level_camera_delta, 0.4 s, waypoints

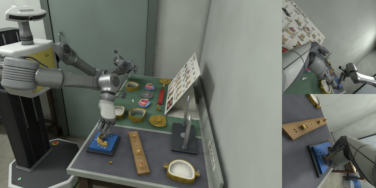R -144 543 674, -34 93 -14, 33 -2 -94, 2, tips 16 37 134, 17 62 135, 7 48 67, -12 46 60. L -87 394 1120, -24 2 -97, -96 17 24, 104, tips 9 10 133, 25 -112 135, 7 -113 135, -11 -113 131. Camera 587, 2 45 89, 100 -4 0

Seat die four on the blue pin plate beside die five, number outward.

R501500500500500500502t500498501i500502500m500500500r500500500 L500500500500500500500
